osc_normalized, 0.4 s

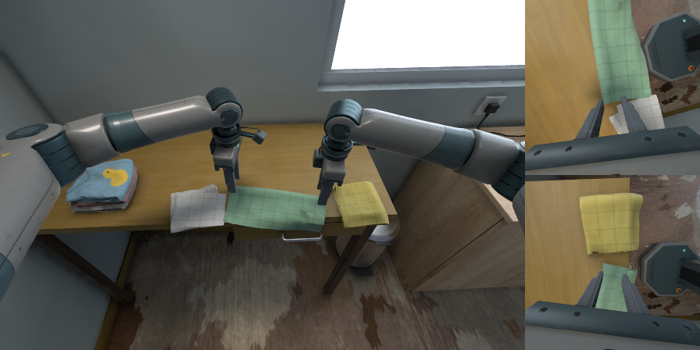R 569 -198 896, 1 0 -100, -98 17 -1, 44. L 623 57 899, 0 0 -100, -98 17 0, 41. Base. Head -3 49. Camera 135 -5 1488, 66 -3 -75, -5 -100 0

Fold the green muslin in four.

[0.003, -0.011, -0.091, -0.007, 0.003, -0.023, 0.32, 0.002, 0.011, -0.091, 0.001, 0.001, 0.007, 0.36, 0.000, 0.000, 0.000, 0.000, 0.000]
